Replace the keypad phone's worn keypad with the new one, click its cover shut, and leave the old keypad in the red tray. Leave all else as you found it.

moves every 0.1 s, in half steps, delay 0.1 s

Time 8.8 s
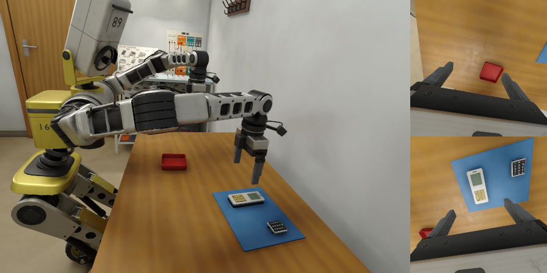C523 R539590399500600500531500405110e479536359 L496571478500600500524500403110e450527532

hold
R502502499500500500460 L509504499500506496460
R502506499500500500460 L518510499501514490460
R507510500499500498460 L534520499502524483460
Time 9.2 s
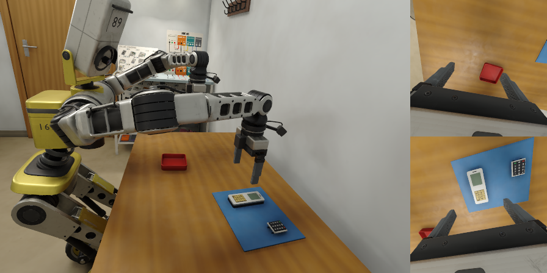C523 R540590399500600500530500405092e479536359 L498572477503600500520499402089e450528532

R510512501499500498485 L551530496501536474460
R513516499 L568538493499548466460
R516522500 L580542490497556460460
R519526501 L585546487493562456460
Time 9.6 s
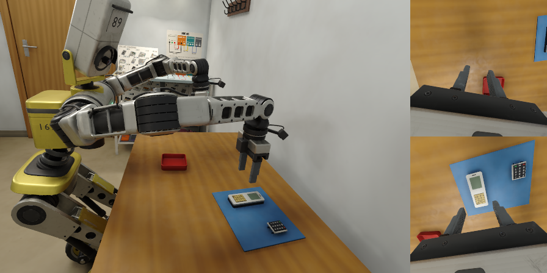C523 R542594399500600500530500405062e480537360 L510579476523597496489498401030e452532534

R522530501 L584546485485564455500
R521532500 L583546484480564458500e499574538
R515534498 L579544481475562461500e504582526
R507532500 L569540476473560465500e507590512
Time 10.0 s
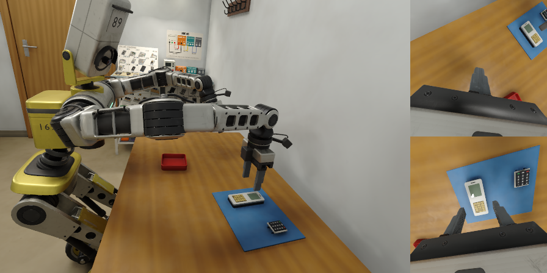C523 R546600399500600500531500405062e483541364 L529589472544584468443498418000e453546540

R503528501 L557536471475552469500
R500522500 L542536461483532480500
R499518498 L528534453493512492500
R499512498 L515524459
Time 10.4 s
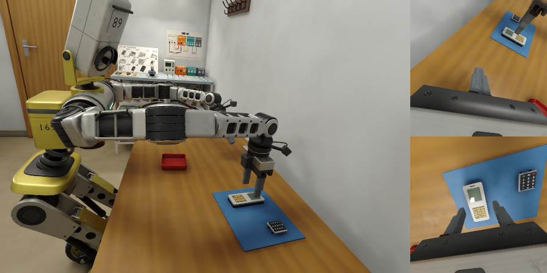C523 R547606399500600500531500405062e484544364 L540597465544569442420500440000e456563539

R500508500 L505514474
L500508488
hold
hold
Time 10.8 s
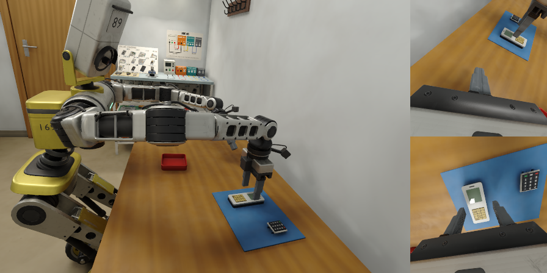C523 R547608399500600500531500405062e484544364 L541600460544568442420500440000e458566534

hold
R501506502
R500516504500498500500
R501524506
R501526506
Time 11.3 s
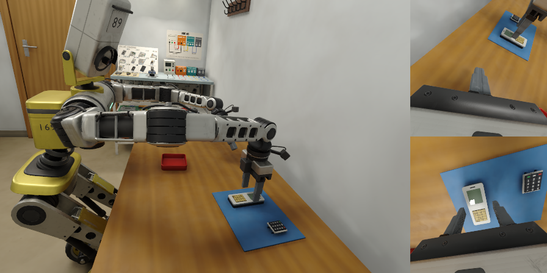C523 R547610400500600500531500405062e484545364 L541600460544568442420500440000e458566534

R502524503
R501518502
R500510500
hold
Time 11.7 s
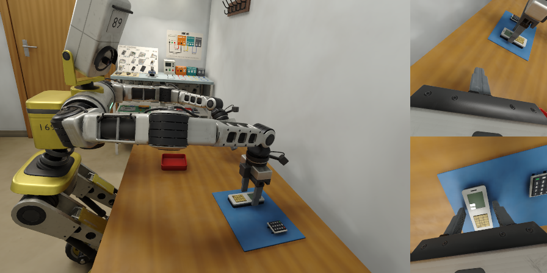C523 R547615400500600500531500405062e485547365 L541600460544568442420500440000e458566534

hold
R500500500500500500460
R500500500500500500460
R500500500500500500460
R500498500500500500490
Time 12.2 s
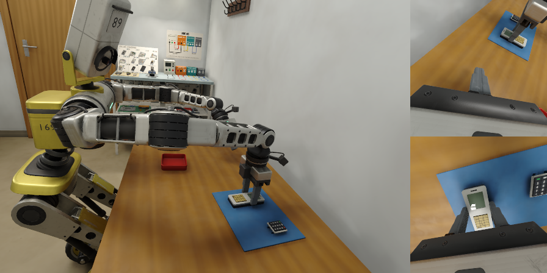C523 R547615400500600500531500405047e485548365 L541600460544568442420500440000e458566534

R500492500500500500490
R500482500500500500490
R498474508500506500500
R497468518500516500500
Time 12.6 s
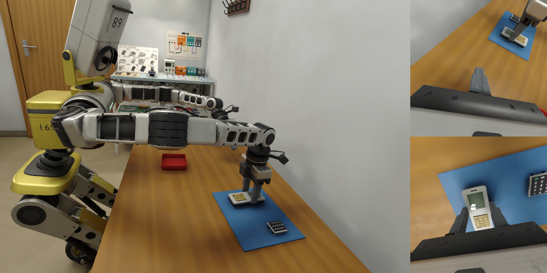C523 R547613400500600500531500405047e485547365 L541600460544568442420500440000e458566534

R496472528500526500500
R495486535500532500500
R495496538500536500500e505484525
R495498538500536500500e505486525
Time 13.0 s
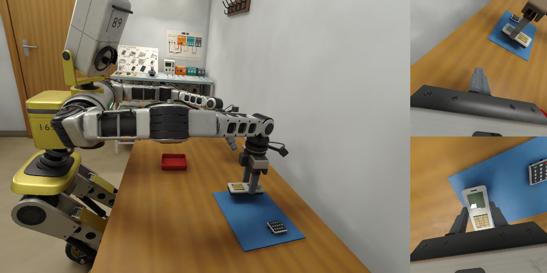C523 R546608406500600500514500401047e486544368 L541600460544568442420500440000e458566534

R494498541500536500500
R494502541500536500500
R495500538500536500500
R495500538500538500500
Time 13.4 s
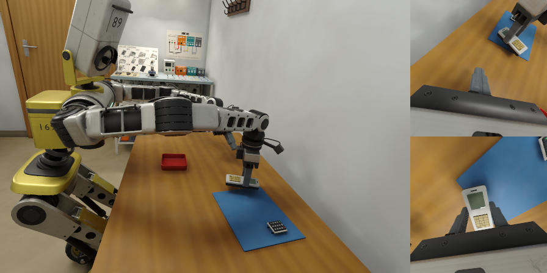C523 R545608415500600499486499401047e487542373 L541600460544568442420500440000e458566534

R496500540502538499500
R494500541502536499500
R493498539500536500500 L498500497
R495498538500536500500 L496502493
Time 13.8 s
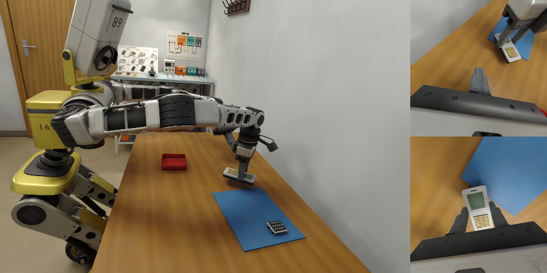C523 R544608424501600500458500409047e488541379 L541600460544568442420500440000e458566534

R495500538500536500500 L491506484
R493502539500536500500 L487510478
R495504538500536500500 L482514469
R495506535500536500500 L478516462
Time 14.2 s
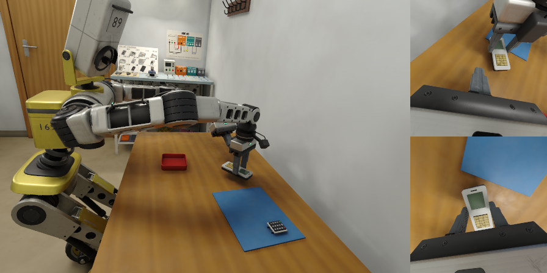C523 R542608432501600500434500424047e489541385 L539601457544568442420500440000e459566534

R496516525500528500500 L479516464e503492494
R497532515500514500500 L483512471e503492494
R498536508 L489506481
R499526503
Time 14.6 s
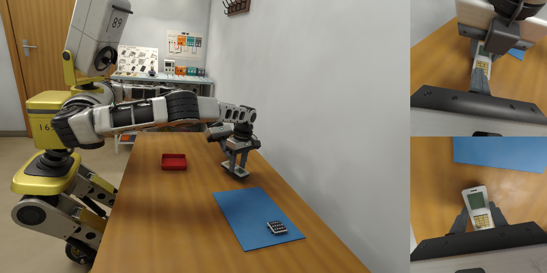C523 R541613438500600499420500439047e490543390 L535605449544568442420500440000e460565532

R500514500502500499500
hold
hold
hold
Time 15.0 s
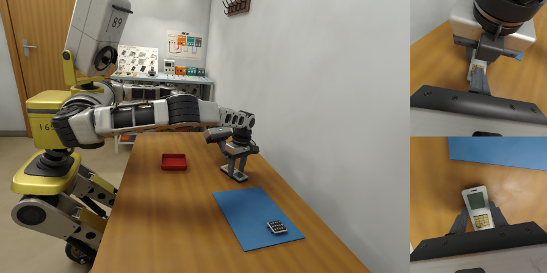C523 R541616439501600500420501439047e490544390 L534605448544568442420500440000e460565532

L504502495
L509506488
L516512479
L517518478
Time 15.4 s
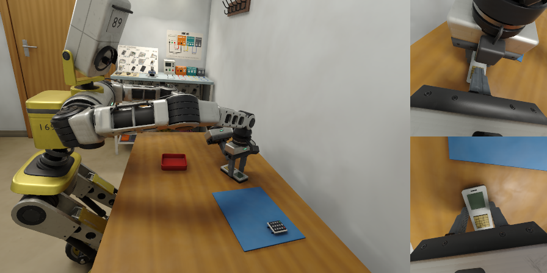C523 R541616439501600500420501439047e490544390 L536606446544568442420500440000e460566530

L511522484
L506522494
L503520501
L500518500
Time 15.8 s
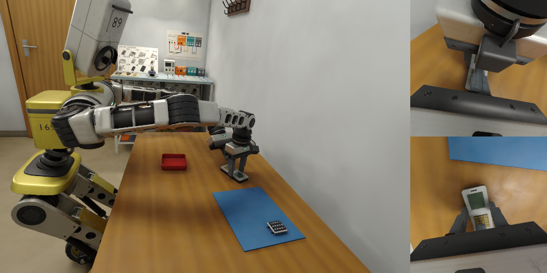C523 R541616439501600500420501439047e490544390 L538610444544568442420500440000e462569526

L500514500
L500514500
R500498500 L498518501
L498530504
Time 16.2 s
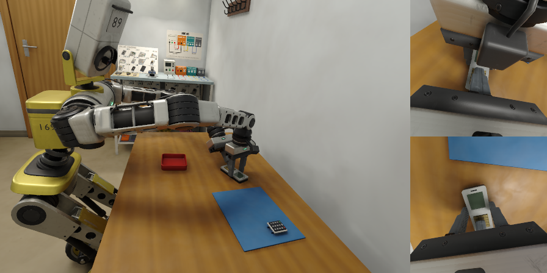C523 R541616438501600500420500439047e490544390 L538613443545567441420500440000e462571526

R501494502 L496540505
R501490502 L494550506
R501486502 L492558507
R501480502 L492566510
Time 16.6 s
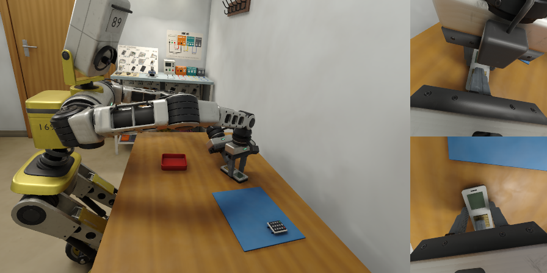C523 R541616438501600500420500440047e490544390 L538613443547564439420501440000e461572526

R501476502
R501472502
hold
R504504500
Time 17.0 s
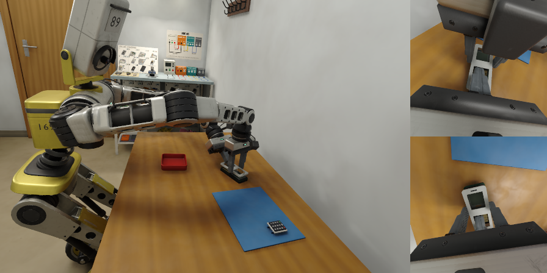C523 R541612439502600500421501439047e490542390 L538613444548563439420502440000e461573527

R504504500
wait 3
R507506500
R509508499
hold
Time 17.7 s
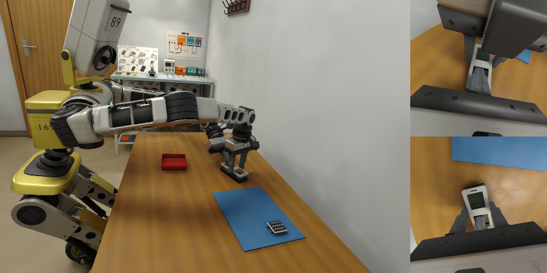C523 R541612439501600500420501439047e490543390 L538613444548563439420502440000e461573527

hold
hold
L493556504
L495546503e503496489
L496526500
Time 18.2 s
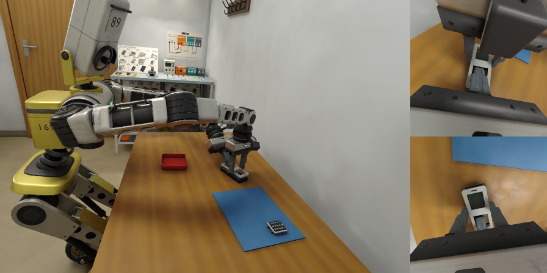C523 R542612439501600500420501439047e490543390 L538613444547564439420501440000e461573527

L497504502
R503502501 L493484509
R500500500 L489464516
R492498495 L489460516
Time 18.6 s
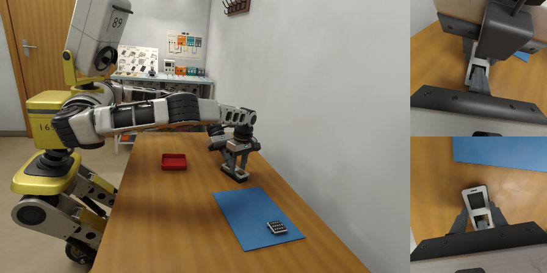C523 R542613438501600500420501439047e490543390 L537610445544568441420500440000e461570527

R484500489 L491476512
R470502476498500501500
R455502466 L498498501
R445504458499500503500
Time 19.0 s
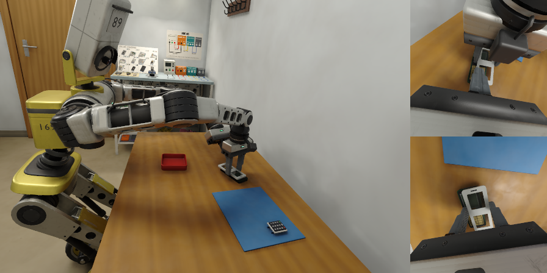C523 R537613435501600499421500439047e489541386 L535606447544568442420500440000e460566530

R445510458e484492437
R466520474e493508460
R488528491
R496528498
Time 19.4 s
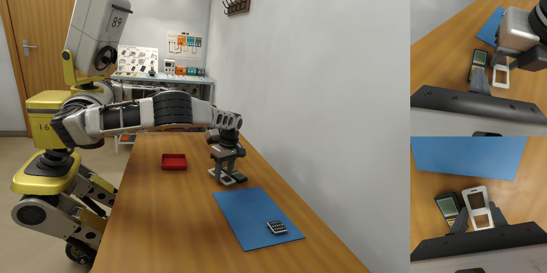C523 R528616428500600499421499439047e486539373 L535606447544568442420500440000e460566530

R499518498500500500510
R500510500500500500509
hold
hold
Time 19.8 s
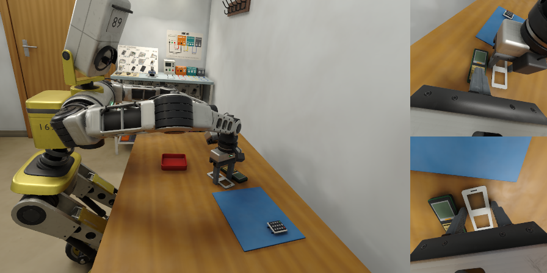C523 R528619428500600499421499439056e487541373 L535606447544568442420500440000e460566530

R500502500
R500492500
R502482496500498500500
R515472482498488497500
R528472465497478495500
R535478454498472492500
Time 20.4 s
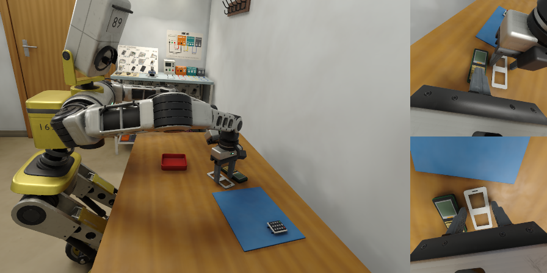C523 R529615426501600499423500436056e486539372 L535606447544568442420500440000e460566530

R539488447498468492500
R540494446498466492500
R541496448498464492500
R541494448497464490500
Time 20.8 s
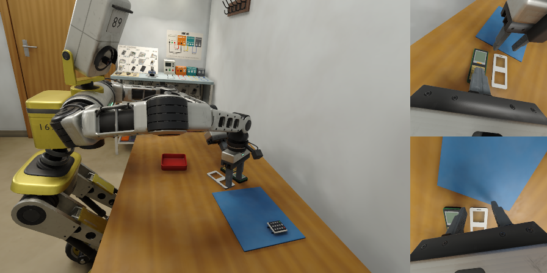C523 R537612415507600498440502420056e484540366 L535606447544568442420500440000e460566530

R542494445497466490500
R540496446498466492500
R541496448498466492500
R541494448498466489500
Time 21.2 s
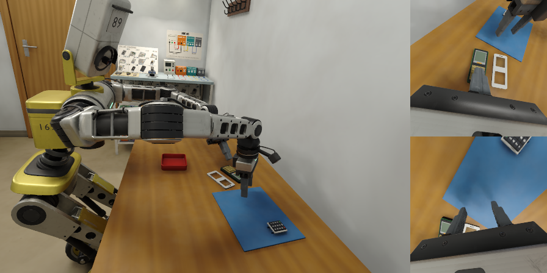C523 R547610403514599499464504407056e482543361 L535606447544568442420500440000e460566530

R540494446498464489490
R541494448497464490500
R541494448497466490500
R541494448497466490500
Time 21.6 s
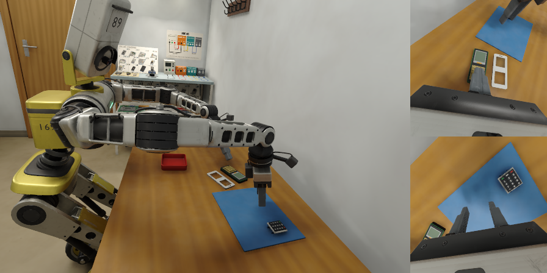C523 R556609391521598502491504400046e481545357 L535606447544568442420500440000e460566530

R541494448498464492500
R540496449498464492500
R537496453497466490500 L500500500500500500540
R529496462498474492500 L500500500500500500540
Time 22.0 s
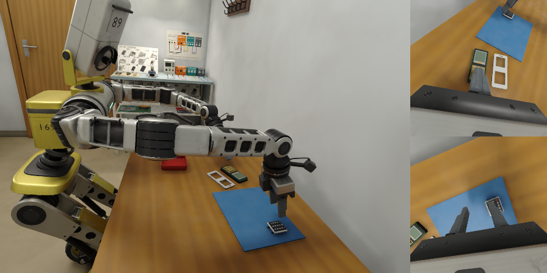C523 R565608379526596507518502402046e481549356 L535606447544568442420500440000e460566530

R521496476498484497500 L500500500500500500527
R512498488499492498500
hold
R500500500499500498500 L500500500
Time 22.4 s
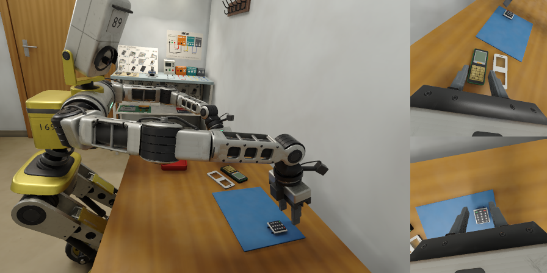C523 R570607373528596509531500405046e483551358 L535606447544568442420500440045e460566530

hold
hold
hold
hold
R497498499
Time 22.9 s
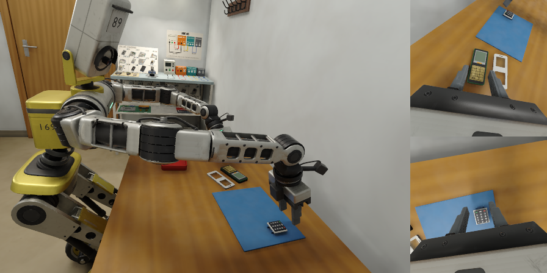C523 R570607373529595509531499405046e483551357 L535606447544568442420500440045e460566530

R495496499
hold
hold
hold
R489506497500500500497 L505508492
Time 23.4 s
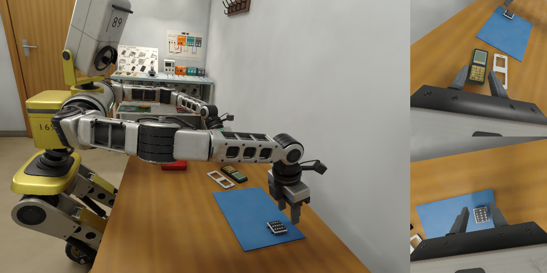C523 R569607373529595509531499405046e482551356 L535606447544568442420500440045e460566530

R477512493e482492473 L508516486500502500500
R476520491 L507522484
R481526495 L506524490
R489528497 L504526495
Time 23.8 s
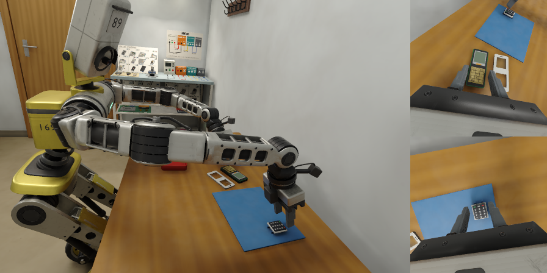C523 R565610372529595509531499405043e478551351 L537609445543568441420500441045e461569527

R497524499 L501522497
R500512500 L500514500
hold
R500500500
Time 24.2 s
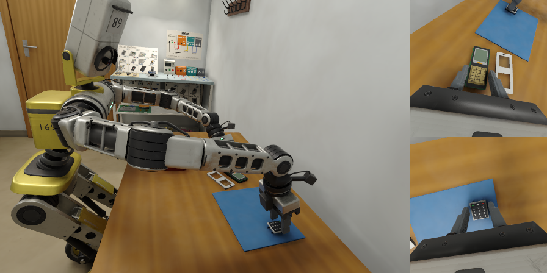C523 R564614372529595509531499405043e478552351 L537613444543568441420500441045e461571526

R500500500500500500460 L500500500500500500460
R500500500500500500460 L500500500500500500460
R500500500500500500460 L500498500500500500460
Le502492499
